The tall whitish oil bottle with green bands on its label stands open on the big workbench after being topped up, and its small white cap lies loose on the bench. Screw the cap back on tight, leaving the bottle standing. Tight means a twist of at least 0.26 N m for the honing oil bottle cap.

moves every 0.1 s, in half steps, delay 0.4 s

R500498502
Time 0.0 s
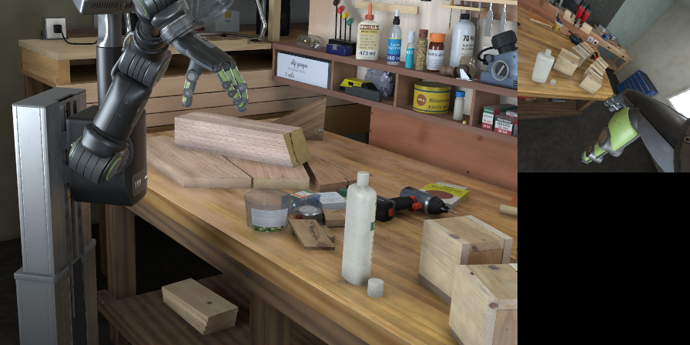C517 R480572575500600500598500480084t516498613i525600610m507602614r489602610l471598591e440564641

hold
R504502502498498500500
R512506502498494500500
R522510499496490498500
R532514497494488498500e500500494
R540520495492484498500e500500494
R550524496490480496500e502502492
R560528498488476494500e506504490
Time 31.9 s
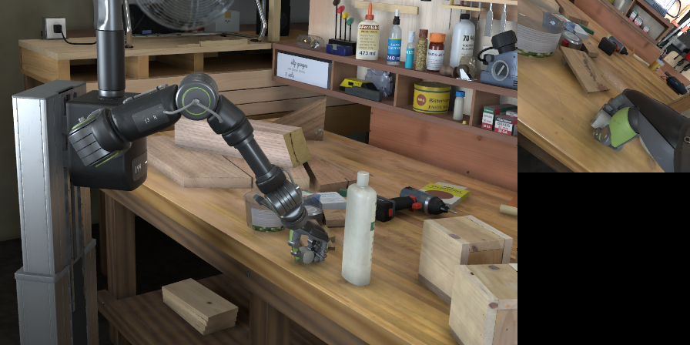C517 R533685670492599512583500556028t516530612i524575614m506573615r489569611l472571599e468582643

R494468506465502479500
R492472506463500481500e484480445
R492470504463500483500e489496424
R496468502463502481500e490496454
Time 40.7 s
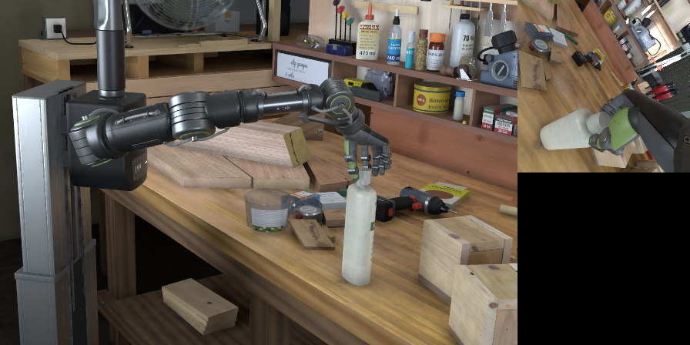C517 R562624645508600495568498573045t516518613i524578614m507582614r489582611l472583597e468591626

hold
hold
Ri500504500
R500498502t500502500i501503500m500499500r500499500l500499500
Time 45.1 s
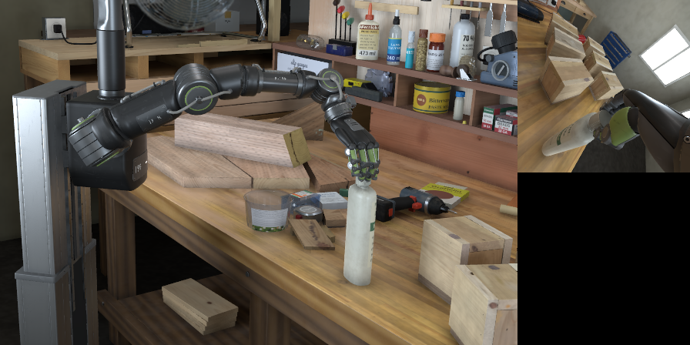C517 R561624646501600496563496422031t515532613i526579614m507578614r489575612l472576599e466580648

Rt501493500i499501500r500503500l500504499
Rt501493500i499500500r500502500
Rt501494500i499499500l500503499
R500498502500492500500i500498500
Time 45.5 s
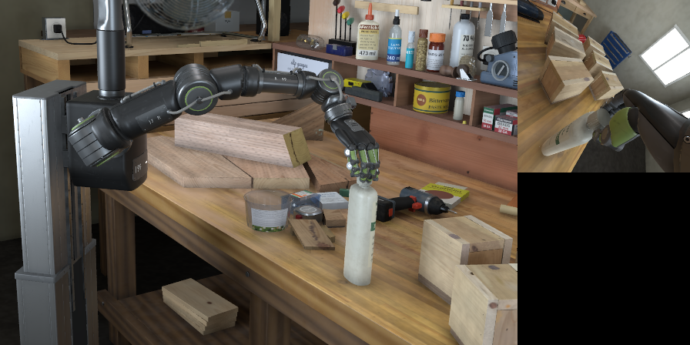C517 R561625646501600496563496422037t515529613i526582614m507581614r489579612l472576599e466580648

R500498500500460500500t500498500i500498500l499504499
R496498498500428500500
R494496498500406500500
R494496498500398500500e470486395
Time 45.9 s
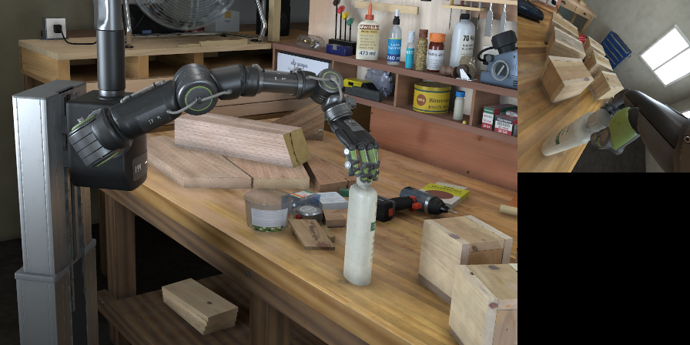C517 R561625646501600496563496423043t516522613i525582614m507581614r489581612l473577598e466580648

R498498500502394500500
R500498500502394500500i500499500
R500498498500394498500
R500498498500400498500
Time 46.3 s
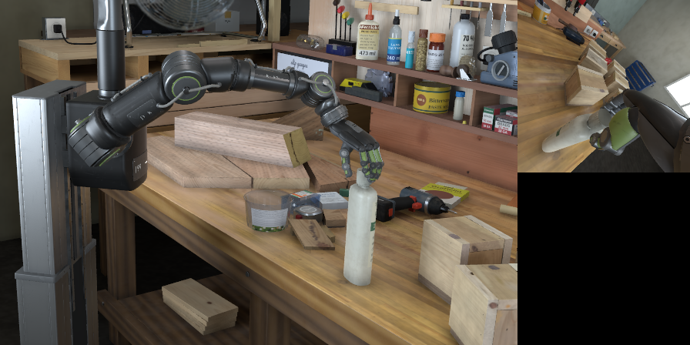C517 R561624645502600496593497462044t516521613i525581614m507580614r489581612l472578598e461572638

R498500498502430498500i500499500
hold
hold
R496496502500500500500
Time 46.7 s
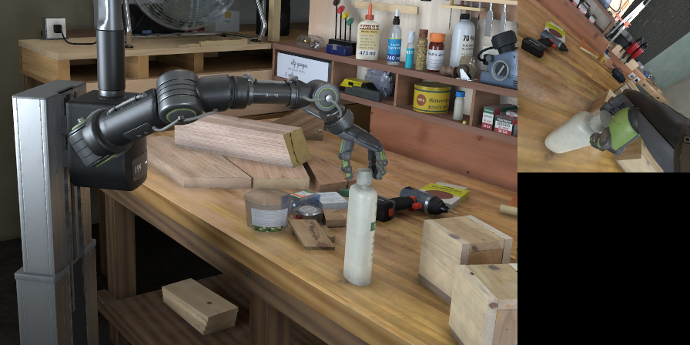C517 R561624645504600499594497533044t516521613i525581614m507580614r489581612l472578598e460579620

hold
hold
R504498504
R506496506t500502501i500504500m500497500r500498500l500496501
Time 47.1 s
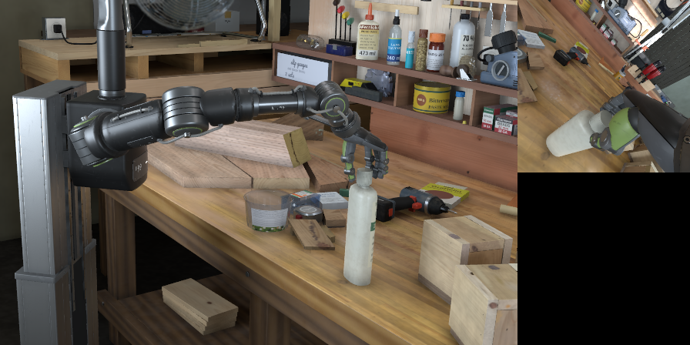C517 R561625645505600501585496553044t516521613i525580614m507581614r489581612l472578598e463586618

R504496506t500504501m500495500r500496500l500494501
Rm500495500l500494501
R500498502t500505500m500495500r500495500l500495501
Rt500505500m500495500r500494500l500495500
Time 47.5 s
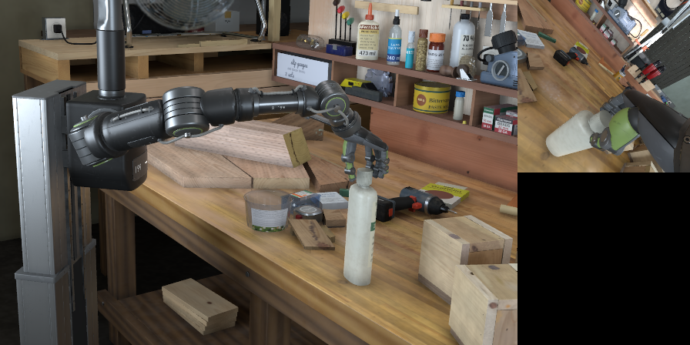C517 R562624645504600501585496553044t516521613i525580614m507580614r489581612l472578598e463586619

Rt500505500m500495500r500494500l500496500
Rt500505500m500499500r500493500
Rt500503500r500493500
Rt501507498i500496500m500497499r500502500l500506500
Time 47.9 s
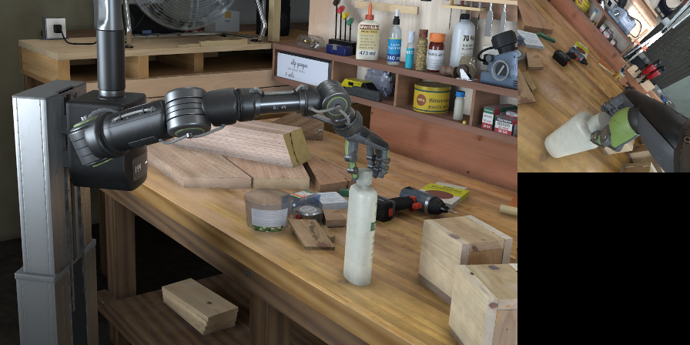C517 R562624645505600501585496553038t516525614i525584613m507575614r489576612l472571599e464587620

Rt502514496i499493501m500494499
Rt502518494i499491500m500493498
R498502504t502516494
R498506504500506500500t502516494i500494500m499490497r500499500l500499500
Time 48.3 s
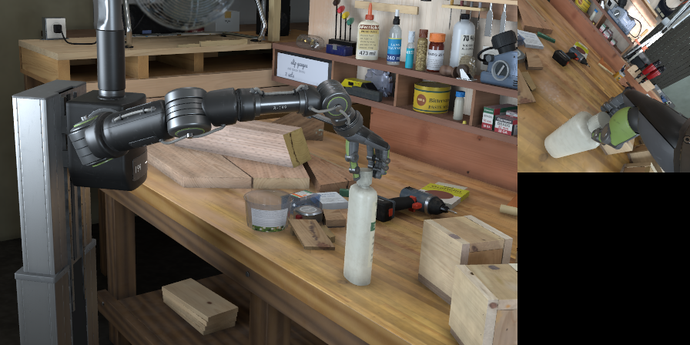C517 R562624645505600501585496553035t516528614i525584613m507574615r489568612l472568599e464587620

R498506504498540500500t502515495i500495500m499489498
R496504504498578502500t502517494i500494500e472442507
R496504506500600502500t503520493i499492500m500489498
R498506506500606500500t503522492m500489497
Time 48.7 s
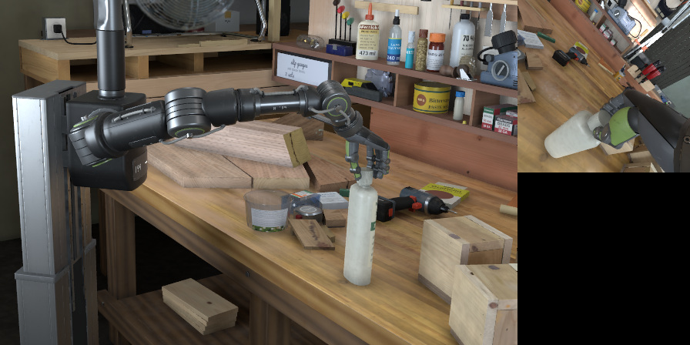C517 R562624645505600501585496552027t516532612i524578614m507574614r489573612l472573599e464586620

R500506506500606500500t504523491i499491499m500488496r500499500l500499500
R500506504498606500500m500488497
R502504504498600500500
R504504502498592500500
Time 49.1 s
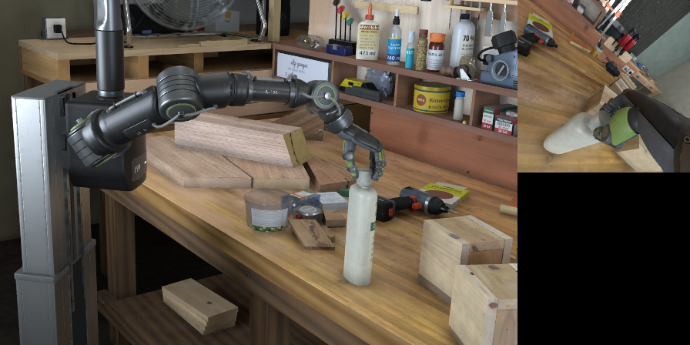C517 R562624645504600499600496504027t515532613i525577614m506573615r489572612l472572599e460578622

R502502504500568500500t502512496i500496500m500494498
R500500504500536500500t499500500i500499500m500500499
R498498500t500499500i500501500m500501500r500501500l500501500
Rt500498500i500501500m500501500r500503500l500502500
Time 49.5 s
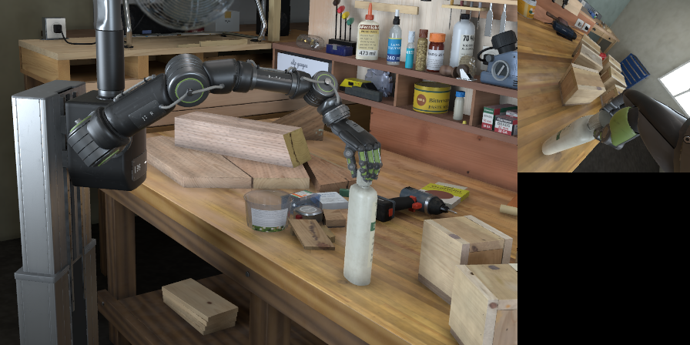C517 R562625646502600496579496439026t515532613i524576614m506573615r489571612l472571599e462574642

Rt501499500i500503500m500502500r500504500l500503500
Rt500498500i500503500m500503500r500504500l500503499
Rt501491500i500506500m500506500r500509500l500506499
Rt502490500r500507500
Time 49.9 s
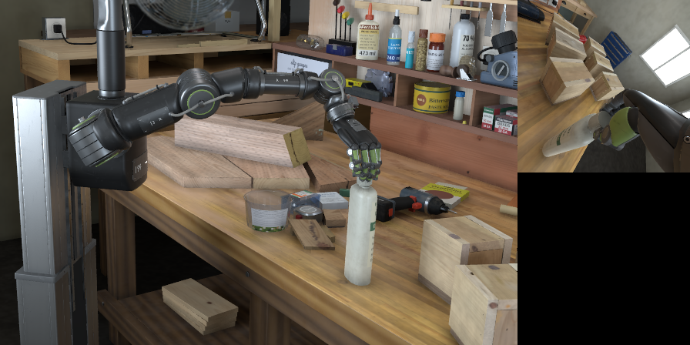C517 R562624646501600496563497423030t514529613i525577614m506574614r489571612l472572599e467582650

Rt502493500i500503500l500506499
Ri500499500l500504499
R498498500500484500500i500497500e489478478
R498498498500454500500
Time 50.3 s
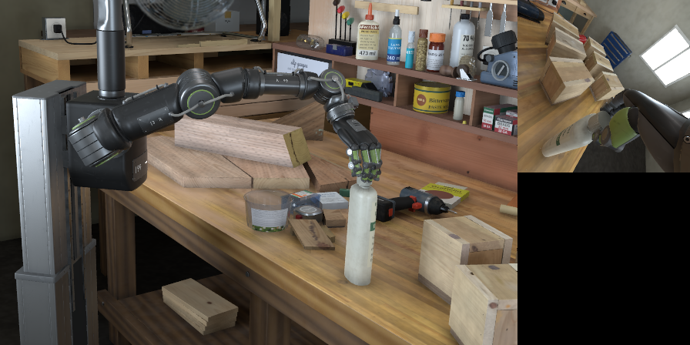C517 R562625646501600496563497423039t515525613i525581614m506578614r489578612l472576599e467582650

R496496498500428498500
R494496498500408500500
R496496500500398500500e472488395
R498498500502394500500
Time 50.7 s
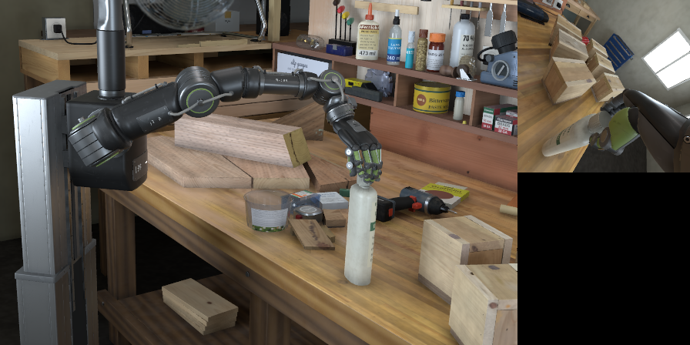C517 R562625646501600496573497431045t516520613i525580614m506580614r489581612l472579598e465578646

R500500498502392500500
R502498496502392498500
R502496496502398498500
R500500498502428498500
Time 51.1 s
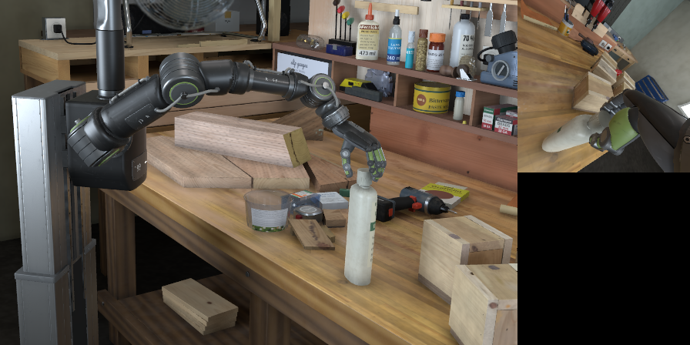C517 R562625646503600497598497482045t516520613i525580614m506580614r489581612l472579598e460572633

R498502502502466500500m501500500
hold
hold
hold
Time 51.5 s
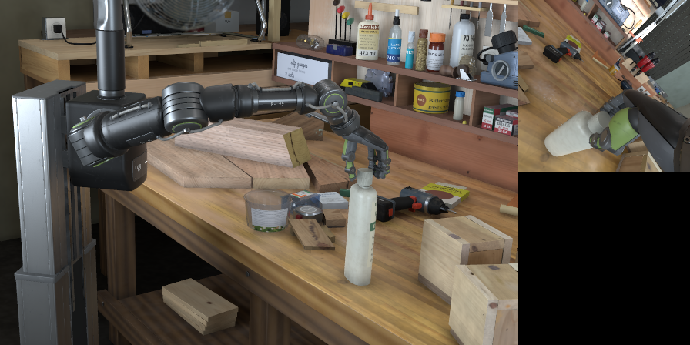C517 R562625645505600501584496554045t516520613i525580614m506580614r489581612l472579598e464587620

R500496502
R500496504t500502500i500502500m500497500r500498500l500497501
Rt500505500i500499500m500495500r500496500l500495501
Ri500499500m500495500l500495501
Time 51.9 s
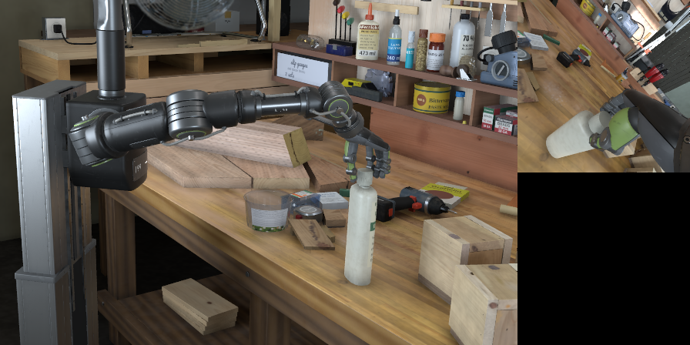C517 R562625645504600501582496556045t516520613i525580614m507580614r489581612l472579598e465588621

R498496502t500504500m500495500r500495500l500496501
Rt500503500m500495500r500494500l500495500
Rt500503500m500494500r500494500
Rt500503500i500504500m499500500r500493499
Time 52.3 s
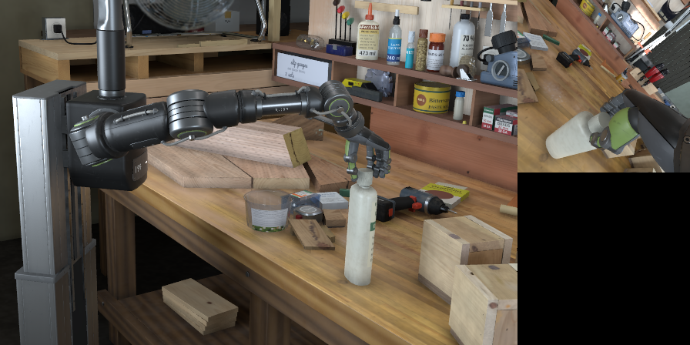C517 R562624646504600501583496556039t516523613i525580614m507576614r489578612l472575599e465588621

Rt500503500m500501500r500493499l500502500
Rt500504500r500494500
Rt500504500i500501500r500496500
Rt500502500r500496500
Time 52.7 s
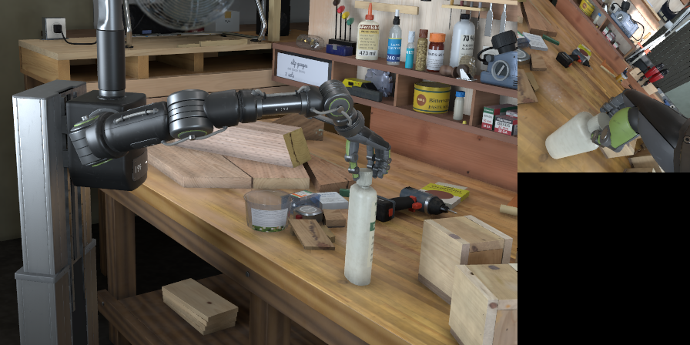C517 R562624646504600501583496556034t516526613i525580614m507573615r489571612l472570599e465588621

Rt500506498i500496500m500496499r500507500l500502500
Rt501511497i500494501m500494499
Rt501510497
Rt501510497i500496500r500502500l500499500
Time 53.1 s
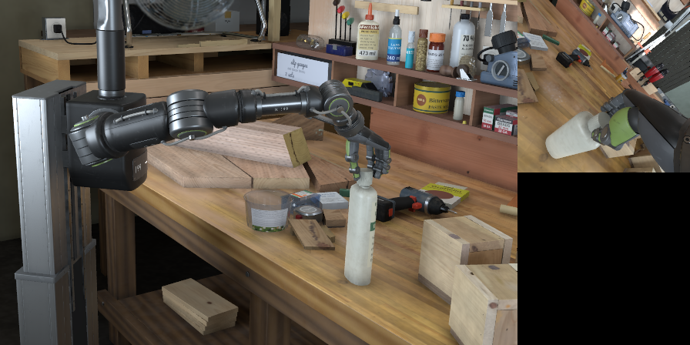C517 R562624646504600501583496556035t516529613i525584614m507575615r489566611l472572599e465588621

R498502502t501511497i500496500m499491498r500499500l500498500
R498506502498506500500t502514496i500496500
R498506504498540500500t502517495m499491498
R496506504498576500500t503520493i499495500m500490498
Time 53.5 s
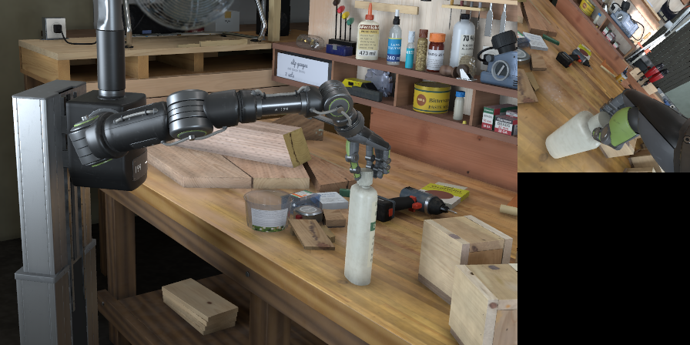C517 R562624645504600501583496556029t516530613i525578614m507574615r489572611l472574599e465588621

R496506506500600500500t503522492i499494500e471426527
R498506506500606500500t503524491i499493500m500489497
R500506506500610500500
R498506504498608500500t504523491m500488497
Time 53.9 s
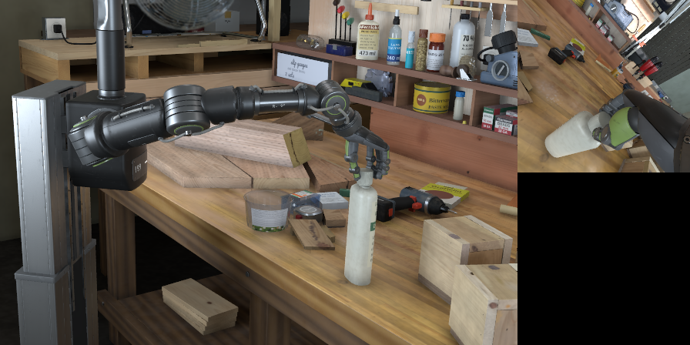C517 R562624646504600500591496542028t516531613i525576614m506574615r489571611l472572599e464586620

R500506502498602500500
R500506502498594500500
R500504502500574500500t502513496i500496500m500493499
R498502504500540500500t500501500i500499500m500499500
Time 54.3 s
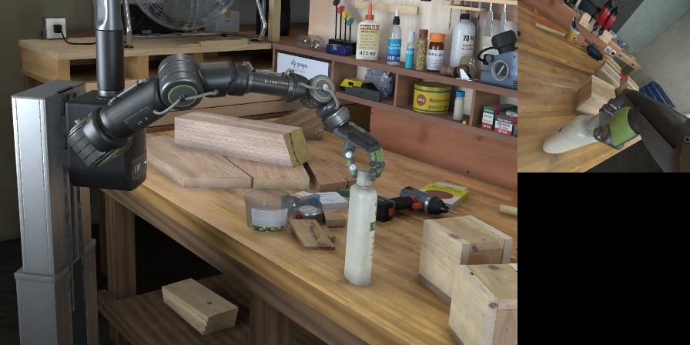C517 R562625646503600498596496472027t515532613i525576614m506574615r489571611l472572599e460573631

R498500502t500499500i500501500m500501500r500501500l500501500
Rt500499500i500502500m500501500r500502500l500502500
Rt500499500i500503500m500502500r500503500l500503500
Rt500498500i500503500m500503500r500503500l500503499
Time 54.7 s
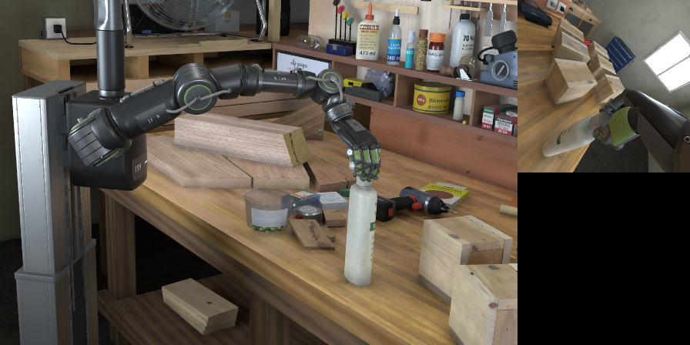C517 R562625647501600496564496423028t515531613i525576614m507575615r489571611l472572599e467581650

R498498502500502500500t500491500i499507499m500506499r500508500l500506499
Rt501492500m500504499
Ri500503500
Rt501497500i501500500
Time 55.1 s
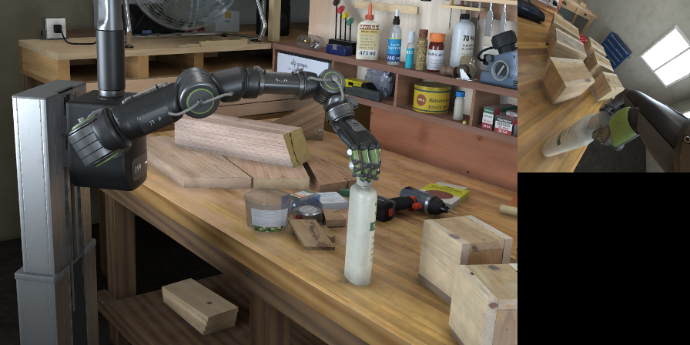C517 R562625647501600496563496423032t515529613i525579614m507576615r489573611l472575599e467582650

R498498500498486500500i500499500l500501500
R498500498498456500500i500498500l500501500e476452453
R498498498500430500500
R496496498502412500500
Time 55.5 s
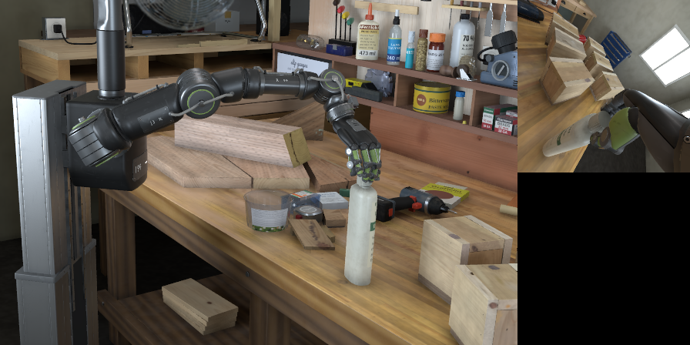C517 R562625647501600496563497422044t516521613i525582614m507581614r489580611l472580598e467582650

R496496498502400500500
R498498500502394500500
R500498500502392500500
R500498498502398498500
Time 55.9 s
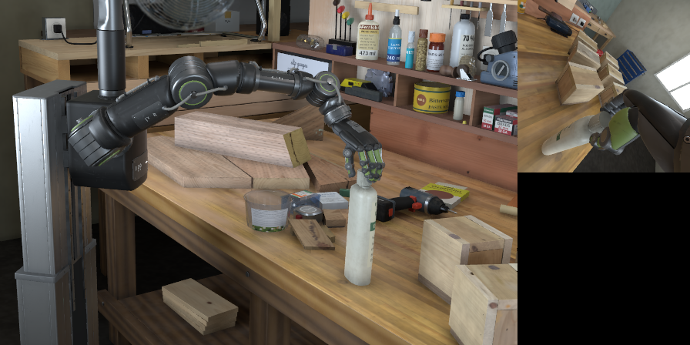C517 R562625646502600496589497454044t516520613i525580614m507581614r489581611l472581598e462573639

R502498496502404498500
R502498496500418498500
R500500500500448500500
hold
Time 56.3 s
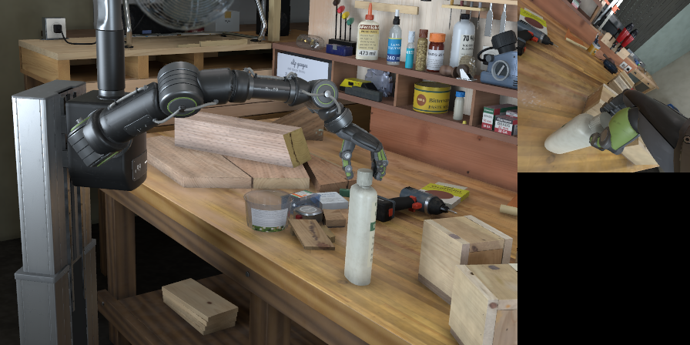C517 R562625646503600498599497516044t516520613i525580614m507581614r489581611l472581598e460576625

R496498504500496500500
hold
hold
hold
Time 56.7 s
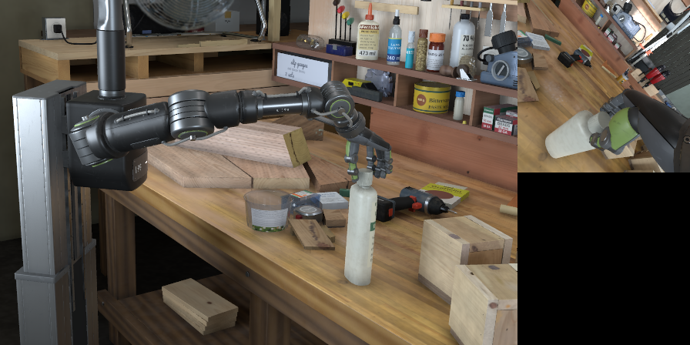C517 R563625646504600501580496559044t516520613i525580614m507581614r489581611l472581598e466589622

hold
hold
R498500504
hold
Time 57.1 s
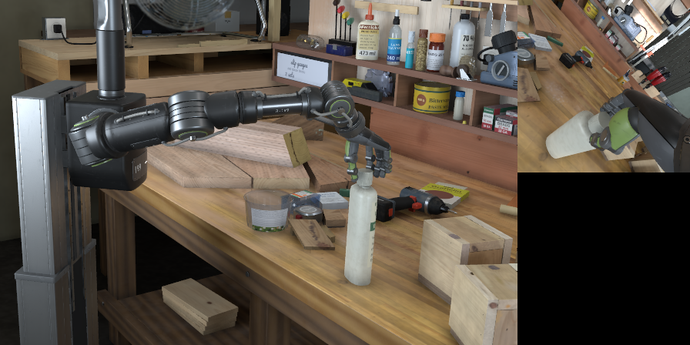C517 R562625645504600501580496560044t516520613i525580614m507581614r489581611l472581598e466589622

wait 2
R496496502
R496496500t500502500i500501500m500497500r500497500l500497501
Rt500504500i500499500m500495500r500495500l501495501
Rt500504500m500495500r500495500
Rt500504500m500495500r500495500l500495501
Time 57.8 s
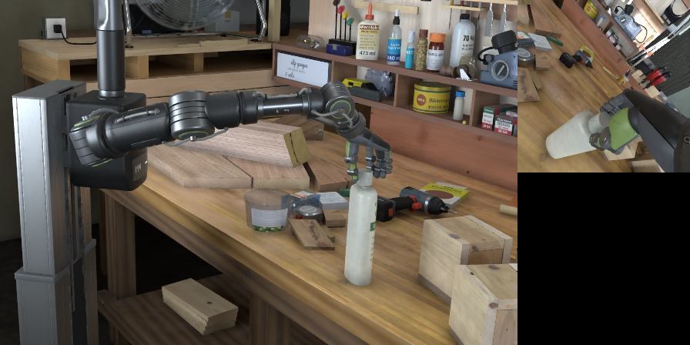C517 R563625646504600501580496560044t516520613i525580614m507581614r489581611l472581598e466589622

Rt500504500m500495500r500495500l500495501
Rm500495500r500495500l500495501
Rt500503500i500504500m500500499r500495500l500495500
Rt500503500m500501500r500494500l500495500
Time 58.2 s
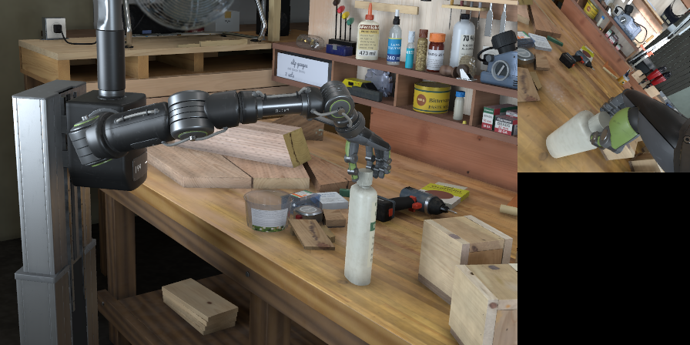C517 R562625645504600501580496560039t516523613i525580614m507577614r489577611l472577599e465588622

Rt500504500r500494500l500495500
Rt500504500r500494500l500494500
Rt500504500r500494500l500494500
Rt500504498i500497500m500498499r500508500l500511500
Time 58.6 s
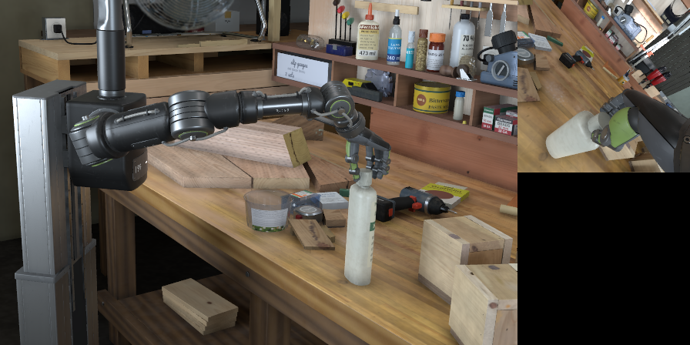C517 R562625645504600501580496560034t516527613i525580614m507573614r489571611l472570599e465588622

Rt501512496i500493500m500495499
Rt501513496i500493500
Rm500495499
R498500504t502512496i500496500m500493498
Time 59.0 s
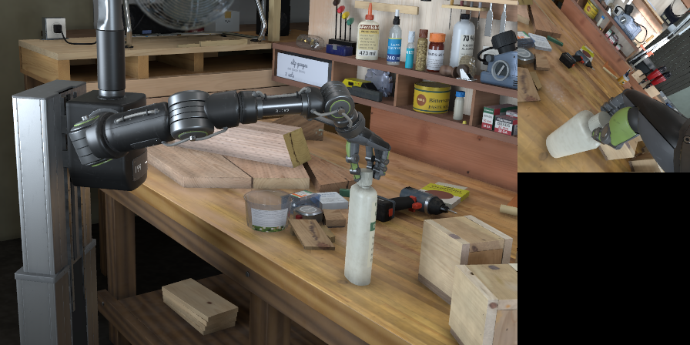C517 R562625645504600501580496559033t516530613i525583614m507575615r489564612l472562599e465588622

R498504504500506500500t502514495i499495500m500492498
R498504504500538500500r500499500e479474479
R496504506498574500500t502517494i499494500m500491498
R494504508498598502500t503519493i499493500
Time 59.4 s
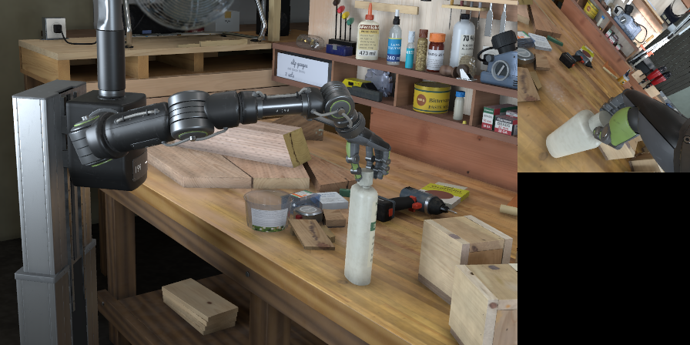C517 R562625645504600501580496560028t516533613i525578614m507575614r489573612l473573599e465588622

R496506506500606500500t503521492i499491500m499490498
R500506506500608500500e497450584
R500504504500610500500
R502504502498604500500t504521492
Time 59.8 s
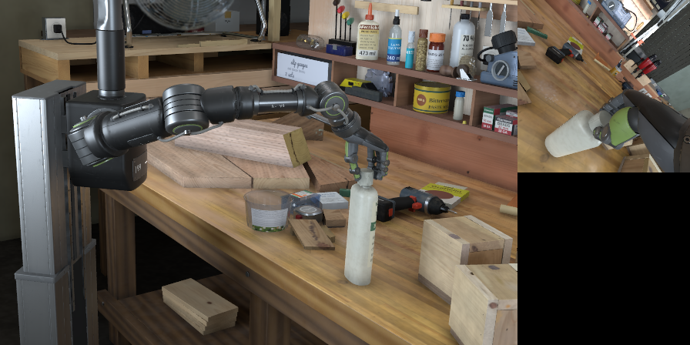C517 R562625646504600499592496539027t516533612i525577614m507575614r489573612l473573599e462583619

R502504500498596500500
R500504502498580500500t503515495i500494500m500493499l500501500
R498502502500552500500t501505499i500498500m500498500l500501500
R496498502t500499500i500501500m500501500r500501500
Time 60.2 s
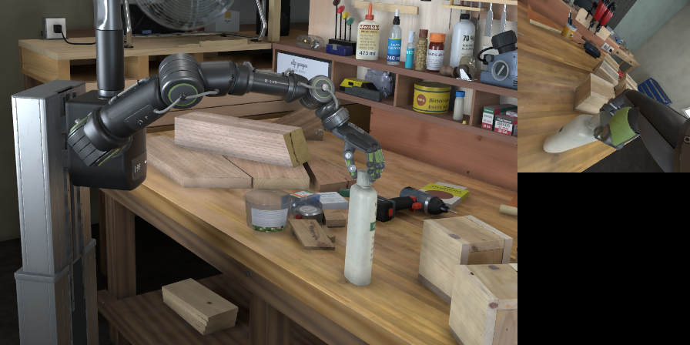C517 R562625646503600498594497467027t515533612i525577614m506575614r489572612l473573599e461572634

Rt500499500i500501500m500501500r500502500l500501500
Rt500499500i500502500m500502500r500503500l500502500
Rt500499500i500502500m500503500r500503500l500503500
Rt500492500i499506500m500505500r500507500l500507499
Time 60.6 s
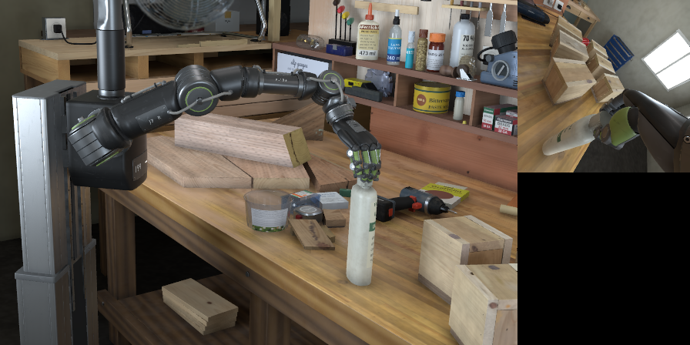C517 R562625647501600496563496423028t515532613i525577614m506575615r489572612l473573599e467582650

Rt501490500i499506499
R498498502i500506499m501501499
hold
R498498502500492500500
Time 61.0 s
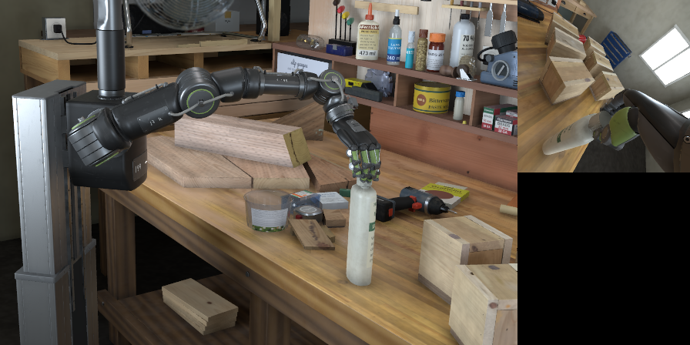C517 R562625646501600496563496422032t515530613i525580614m506577615r489575612l473575599e467582650

R498498500500464500500
R496498498500436500500m500501501
R494496498500416500500e463448415
R496498498500410500500i500501500
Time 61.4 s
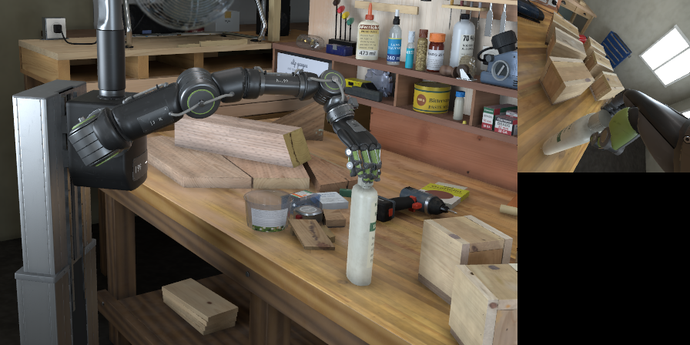C517 R562625646501600496563496423045t516521613i525583614m507580614r489581612l473580598e467581650

R498498500502408498500
R500500502502406500500
R500498502502408500500i500499500
R500496496500410500500i500498500
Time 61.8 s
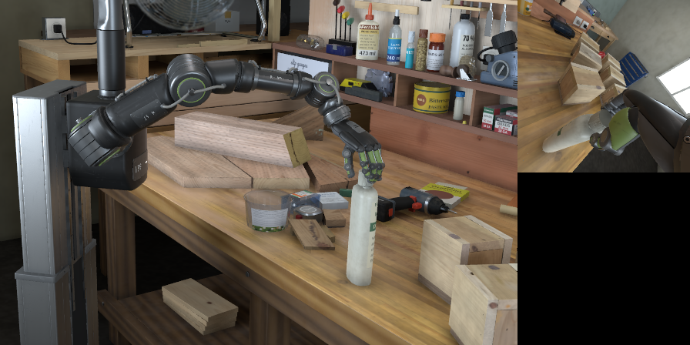C517 R562625646502600496587497450046t516520613i525584613m507581614r489581612l473580598e462573640

R500498496500440498500i500497500
R498500498502474498500i500497500
hold
R496498504500500500500
